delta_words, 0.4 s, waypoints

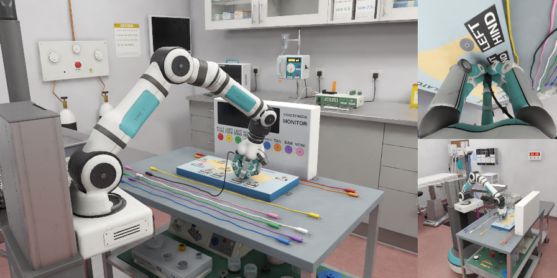R 116 487 1305, -29 94 17, -81 -33 48, 10, tips 0 -13 143, 12 -4 143, 8 10 144, -8 10 144, -12 -3 143. Base. Camera 537, -1 26 97, 100 2 0

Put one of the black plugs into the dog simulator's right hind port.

R left 1 up 10 near 1 tipaway 0 open 20t500490504i509497504m504508503r495507503l491496504 B500500500
